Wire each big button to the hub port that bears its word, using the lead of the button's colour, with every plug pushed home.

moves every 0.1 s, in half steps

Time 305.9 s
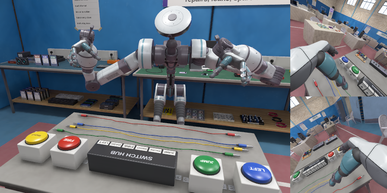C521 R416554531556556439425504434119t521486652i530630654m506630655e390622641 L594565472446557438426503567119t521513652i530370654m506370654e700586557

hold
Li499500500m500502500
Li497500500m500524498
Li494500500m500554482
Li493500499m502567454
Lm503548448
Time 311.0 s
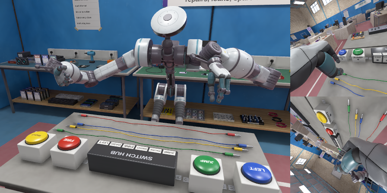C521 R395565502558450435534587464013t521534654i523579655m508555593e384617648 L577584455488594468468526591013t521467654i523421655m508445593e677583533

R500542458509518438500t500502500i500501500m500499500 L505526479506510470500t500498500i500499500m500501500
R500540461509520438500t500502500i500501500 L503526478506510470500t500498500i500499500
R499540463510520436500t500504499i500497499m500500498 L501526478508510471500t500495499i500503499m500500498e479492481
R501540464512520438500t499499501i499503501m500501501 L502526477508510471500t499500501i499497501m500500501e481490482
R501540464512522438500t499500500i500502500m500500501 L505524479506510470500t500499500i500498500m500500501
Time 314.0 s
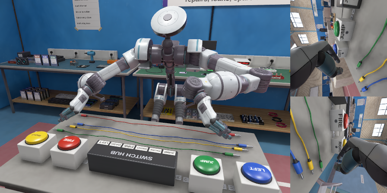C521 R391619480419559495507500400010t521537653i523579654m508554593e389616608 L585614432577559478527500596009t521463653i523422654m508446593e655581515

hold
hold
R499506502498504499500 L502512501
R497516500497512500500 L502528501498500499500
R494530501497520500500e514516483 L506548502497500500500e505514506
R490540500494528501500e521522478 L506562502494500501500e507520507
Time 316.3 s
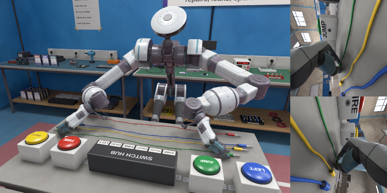C521 R388639482422559520470493405005t520540653i524576655m508554593e399627601 L587639432577559476526506596004t520459653i524424655m508446593e656591518

Rt501504500 Lt501495500
Rt501504500i500496500 Lt501495500i500504501
Rt501500500i500496500 Lt501499500i499500500
R500502500t502504499i501496499m500500499 Lt502495498i501506498m500500498
R503492500500498500500t502510497i502491497m500499496 L500496500t502490496i502510496m500501496
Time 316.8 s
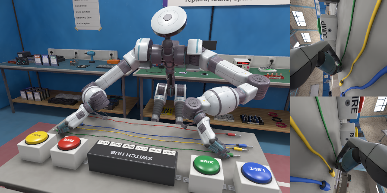C521 R388639482422559520470493405001t521542653i524573655m508554593e399627601 L587639432577559476526506596000t521456653i524426655m508446592e656591518

R506476499500496500500t502509497i501494497 L497484500500502500500t501493498i501506498
R523460494500490500500t501506498i501496498m500500496 L493468500500508500500m500500496
R551450490499484502500m500500496e496486488 L487454501500514500500m500500496e513474502
R580454483499476502500m500500496e503490482 L486452502501520498500t501494498m500500496e518470505
R597466477500472500500i500495499m500500496e511498478 L485456504502526497500m500500496e526472511
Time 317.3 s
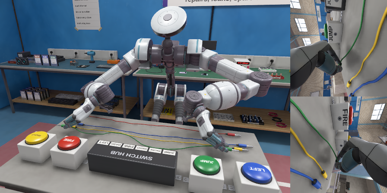C521 R399629479420559509484492402000t521544652i525573654m509554586e398625599 L584630432575558468536505593000t521456653i524426655m508446586e658587519

R606476474500470500500m500500496e516504474 L488466504502528497500e532478517
R608478475500470500500m500500496e518506471 L488470504501530498500i501506498m500500496e535478520
R608478475500470500500i501493498m500500496e519506469 L490474503501530498500t501492498i501508498
R608480475500470500500i501494498m500501497e523506467 L488474504502532497500t501490497i501509497m500500497
R606478474500470500500t500505499m500501498e524504466 L488474504502532497500t502489497i502510497m500499497
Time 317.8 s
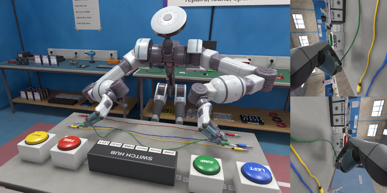C521 R426623472420558488510492401000t521544653i524573654m509555580e403626591 L581623433565557450560502580000t521456653i524427654m508446581e666582523

R607482473500470500500m500502498e525504464 L489478502501530498500t502487496i502512496
R606482474500470500500t500506499m500501499e525504464 L490480503501530498500t502486496i502513496m500498498
R607484473498470499500e528504464 L490482503502530497500
R608486475500470500500e528504464 L490482503502532497500t502486496
R608488475500468500500t501505499e530502465 L489486502501532498500i502514495
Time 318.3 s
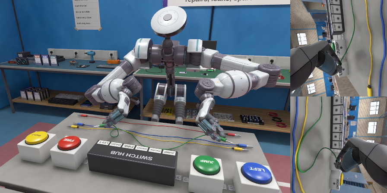C521 R454619464425558468535493407000t521544653i524573654m509556579e410627582 L577618433552556435579499562000t521455653i524427655m508444578e674577529

R606488474500468500500t501507498i501493498e530502465 L489488502503532500500
R606488472498468499500t501506498i501494498e530500465 L489488502504530498500
R607492473498468499500t501508498i501492498e531500463 L489490502502530497500
R604492473500468500500t501509497i501491497 L490492500501530498500
R604494473500468500500t501510497i502489497 L489494502503532500500
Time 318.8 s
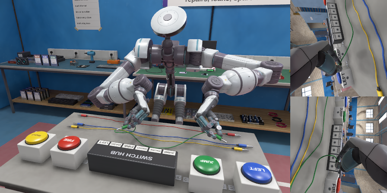C521 R481617456437558448559493420000t521544653i524573654m509556579e418627572 L573615433534556425592497539000t521455653i524427654m508444578e680574534

R607494473500468500500t501512496i502488496 L489492502504532498500
R604494473500468500500t501513496i502487496 L488494499502532497500
R604494473500468500500t502513496e534490463 L488496499502530497500
R604498473498468499500t502514496i502486496e533488464 L490498500504530498500
R606496472498468499500i502486495 L490494500503530500500
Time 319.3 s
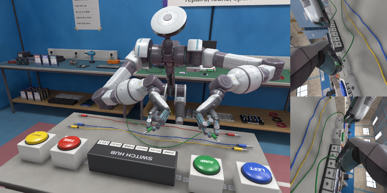C521 R509615448453557433578493438000t520545653i524572655m509556579e428626562 L570614433515557419599493513000t521455653i524427654m508444578e684570538

R596498475500470500500 L491496499501526498500
R579496478500474500500 L491498499501520498500
R556498483501480498500 L493500500501514498500t502488496i502511496
R531500490500488497500 Lt501493498i501507498
R512500496 L499498502502504501500t501494498i501505498
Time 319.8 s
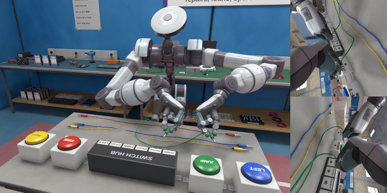C521 R525615444465557426588492452000t520544653i524572654m509556579e435624556 L568614433504557418600492500000t521455653i524427655m508444578e685568539

Rt502509497i501492497
Rt502505499i501495499m500500499
Lt501494499
hold
hold
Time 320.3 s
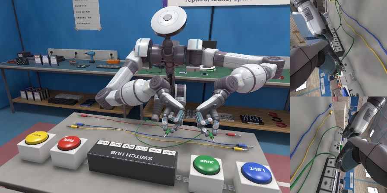C521 R525615444465557426588492453000t520544653i524573655m509556578e435624556 L568613433504558419600493499000t521456653i524426654m508444578e685568539

hold
R503512492502494501500 L496514495500506500500
R504528483502486501500 L491532489501512498500e489494488
R506552470503478500500 L483558479501520498500
R506566460503474500500t502507498i501494498m500500501 L479570471501526498500
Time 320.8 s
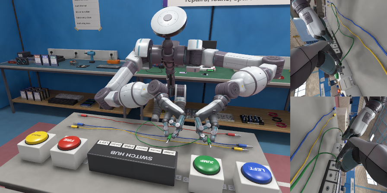C521 R526622440473558423592493462000t521544653i524572655m509556578e433624556 L565621430496558419599492489000t521455653i524426654m508444578e683567537

R503562453503474500500t502509497i501492497e486484502 L478570465502526501500
R502548452501478498500t502510497i501491497e491476496 L480554459502520501500t501493498i501507499
R498524457501486498500t502511496i502489496 L483530461500512500500t501494498i501506499
R494512467t502512496i502488496 L489512468
R494502474t502514496i502486495 L494500474
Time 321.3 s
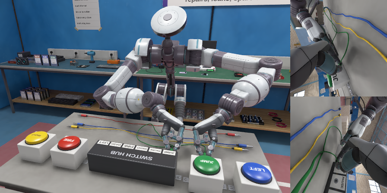C521 R526631429483559421596493474000t521544653i525572654m509556579e432620555 L560631421486559420597492477000t521455653i524426655m508444578e676569530

R497498480t502509497i501491497 L495498482
R498498489t501505499i500495499m500500499 L497500490
hold
hold
Ri501494498m500500501 L500498500
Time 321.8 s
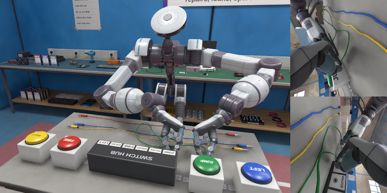C521 R526630427483559421596493474000t521544653i524573655m509556578e433619554 L560631419486559420597492477000t521455653i524426655m508444578e674569528

hold
hold
hold
R499500492 L500500493
R496500485t501509497i501491497 L499500484t501491497i501510497m500500501
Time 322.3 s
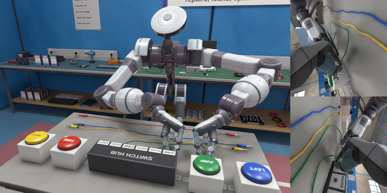C521 R526630426483559421596493474000t521544653i524572655m509556579e433619554 L560630418486559420597492477000t520455653i524426655m508444578e674570528

R494500481t502511497i502490497 L497500480t501490497i501511496
R492500480t501512496i502489496 L495500479t502489497i502512496
R493500478t501514495i502486495 L497500480t502487496i502512496
R495500479t501511496i502489496m500500499 L498500479t502485495i502514495
R494502484t501514496i502487496 Lt502482494i502517494
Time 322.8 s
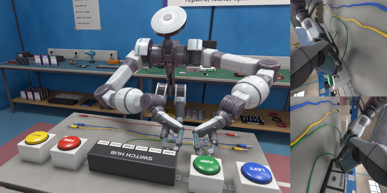C521 R525629423483559421596493474000t520549651i525568653m509556579e434617552 L559630415486559420597492477000t521454653i524427654m509444579e671571526

Rt502513496i502487495 Lt502480493i503519493
Rt503514496i502486495 L500502490t502478492i504522492m500500499
Rt504514495i503485494 Lt502476491i504524490
Rt504516493i503482492
Rt504513495i503485494m500500502 L502502494t501488496i502512496
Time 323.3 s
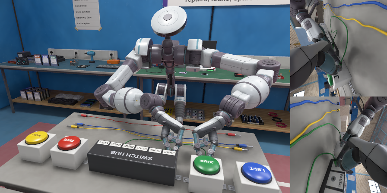C521 R525629422483559421596493474000t519553650i525567653m509556578e434616552 L559630415486559420597492477000t521454653i524428654m509444578e671571526

R498506499t503503499i501494498m500499506 L502502497t501500500i501500500m500500501
Rt502491502i499506501m500498511 L503502500t500501500i500499500
R499506502t502487503i498509502m500499507 L502502501
R499506504t502488503 L502504504t500501500i500500499
R501504508t502491502i499506501m500500503 L501504506t500501500i500499500
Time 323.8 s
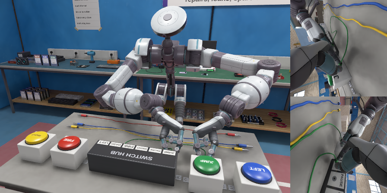C521 R525630423483559421596493474003t521541653i524575655m509554588e434617552 L559630415486559420597492477001t521456653i524425654m509444579e672571526

R504504512t501497501i500502500m500500503 L502504511t500501500i500499500
R506506519500498500500t500499500 L503506517500502500500
R508508520t500501500m500500503 L503506517500504500500
R506508516500498500500 L502506514
R505506511 L499502509i500501500e503494502
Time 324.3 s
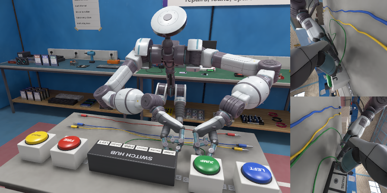C521 R526631427484559421597493475005t522540653i524577655m509554592e433619554 L560632419485559420597492476003t521457653i524424655m509444579e674572528

hold
Li500502500
R500500500 L500502500
hold
Rt500502500i500499500 Lm500502514
Rt499506500i500496500 Lt500496500i500503500
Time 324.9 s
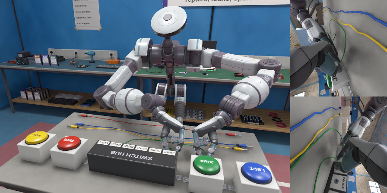C521 R526631427484559421597493475005t522540653i524576655m509554593e433619554 L559632419485559420597492476001t521457653i524426655m509445582e674571528

hold
Rt500505500i501495500 Lt500501500i500504500
Rt500499499i500495500 Lt501494498i501506498m500500499
Ri500495500 Lt501492497i501507497m500500496
Ri500495500 Lt501494498i501503498
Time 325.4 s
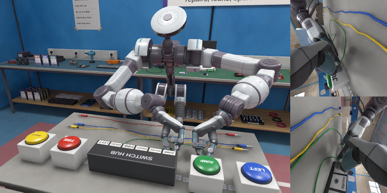C521 R526631427484559421597493475000t521544653i524570655m509554593e433619554 L559632419485559420597492476000t521456653i524429654m509446592e674571528

Rt500501500 Lt501494499m500500497
Rt501510498i502492497m500500498 Li500503499m500500498
R498500499t501516496i502487495m500499496
Rt501513497i502489496 Lt500496499
R500500497m500500496 L498500496
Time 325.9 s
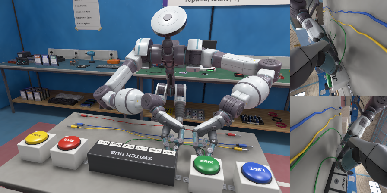C521 R526631427484559421597493475000t521545653i525567655m509553589e433619554 L560632419485559420597492476000t522454653i524429654m509446588e674571528

R499500492t501512497i502488496m500500496 L499500492
R498500486t501514496i502486495m500500496 L496500488
R494502481t502517494i503483493m500500496 L495502482
R493504475t501520493i503481492m500500496 L494502477
R492504470t501522492i504479491m500500496 L494504474
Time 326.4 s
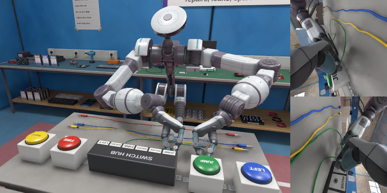C521 R526631426484559421597493475000t522545653i525567655m509554583e433618553 L559631417485559420597492476000t522454653i524429654m509446588e672571527

R492504473t502524491i505476490m500501497 L494504474
R493502475t502526490i504475489m500501498 L493502478
Rm500501498 L496502478
R493504475m500502498
L497504480
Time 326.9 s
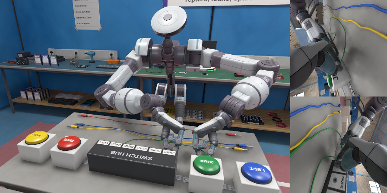C521 R526631424484560421597493475000t525545653i528566655m509555579e434617552 L559631416485559421597492475000t523455653i524430654m509446588e671572526

hold
hold
R497508493 L500504493
R501508506 L502504504
R501508506 L502504504
hold
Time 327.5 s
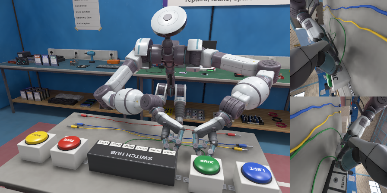C521 R526631424484559421597493475000t522546653i528566655m509556578e433618553 L559632416485559420597492476000t522455653i524429654m509446588e672572526

R500502503 Lt501495499i501504500
hold
hold
R501502498t503522492i501478490m500499501 L500502497t500498499i500502499
Rt502510496i500490495m500499506 L498502496t499500500i500499500e495494494
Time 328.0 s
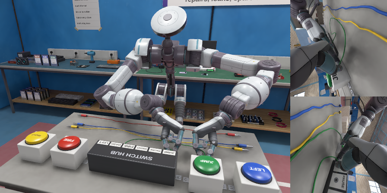C521 R525631425484559421597493475000t521546653i529565655m509556579e433618553 L559632416485559420597492476000t522455653i525430654m509446588e672572527

R501500498t501496500i497507500m500500509 Lt500501500
Rt501490501i496514501m500499512 L500500497t500501500i500498500
R501498498t501490501i497515501m500499509
R500498500t501491501i497509500 L501498498t499502500i499498500
R501486508t500497500i498502499 L501490506t499506500i498494500
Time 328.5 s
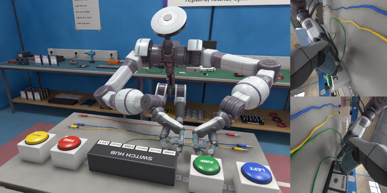C521 R526631425484559421597493475011t521536654i524580655m509554592e433619553 L559631416485559420597492476000t523456653i525428654m509446588e672571526

R500472524t500500499 L504480515t499509500i498491500m500500502
R482462546500508500500t500502500 L512468528500494500500t499506500m500500503
R459462562500516500500t500501500e460504533 L519464535499486502500i500498500
R437470566502524501500 L523472533499478502500m500500503
R424480564502526501500 L524486524502472501500
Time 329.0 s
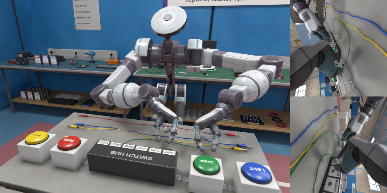C521 R517623438475559424593493464010t521537653i523580655m509554593e426619558 L563624423493558419599493486010t521464653i523421654m509446592e678566531

R414492559502530501500 L526494518502470501500
R405494555502532501500 L529494518500468503500
R400496552502534501500 L531492519498466503500e518524520
R397498550503534502500 L532492520498464503500t500499500
R393500547503536502500 L531492519499464502500
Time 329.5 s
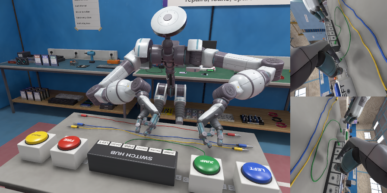C521 R492622452455560434580495441010t521537653i523580655m509554593e415623571 L572623428515558420599495515010t521464653i524421654m509446592e682571536

R390500545503536502500 L531496519499466502500
R393502545502536501500e461498548 L529498518499466502500
R393504545502536501500e459494547 L531498519499466502500
R390502545503536502500 L531498519499466502500
R390504545503534502500 L532500517499464502500
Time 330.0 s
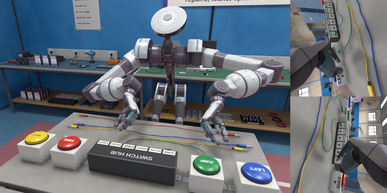C521 R467622463439561449562496421010t521537653i523580655m509554593e405623584 L580622432534558426592497540009t521463653i524421654m509446592e684574538

R391500543502534504500 L529500518499464502500
R393502545502536501500 L529500518499466502500
R391502543503536502500e470488543 L531502519500466500500
R390502545503536502500e468484541 L532504517500466500500
R390502542503536502500e468482541 L530504516499466502500
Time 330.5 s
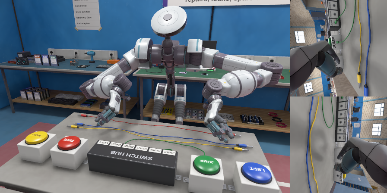C521 R436622477426561473533498406010t521537653i523580655m509554593e397621596 L589622438555559441574499568009t521463653i524421654m509446592e682576537

R391504543502536501500 L530506516499466502500
R390500542502536501500 L530502516500466500500
R391502543503534502500 L530504516500466500500e483502483
R403500537503530502500 L525504513500470500500e483502483
R422500531502524501500 L520504509500476500500e488500486
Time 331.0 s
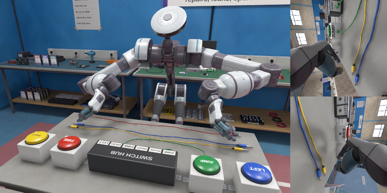C521 R410622488421561495506500400010t521537653i523580655m509554593e390617606 L597623442568559457553501585009t521463653i524421654m509446592e679578534

R448502522502518501500 L513502506500484500500
R468502514502512501500 L508500503
R485500507 L503500502501496498500
R493500503
L500500500
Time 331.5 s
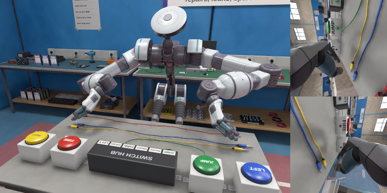C521 R404623491420560501499501400010t521537653i523580655m509554593e389616609 L599623443571559462547500588009t521463653i524421654m509446592e678578533

hold
hold
R498508499497504500500 L501508498499496502500
R497520498494510501500 L504516498496488502500
R494536498492516501500e511518495 L506530495495480504500
R494546498492518501500e515522493 L509540491493474503500
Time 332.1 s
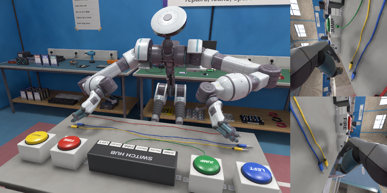C521 R403625491420560503495498400010t521537653i523580655m509554593e390618608 L600625443572559464543502590009t521463653i524421654m509446592e676580531

R494548498492518501500e516524494 L509546491493472503500
R495544497493516500500 L507542493493474503500
R498536499 L503538495496484502500
R500528500 L502532497
R499520502499500502500 L500526500500498500500
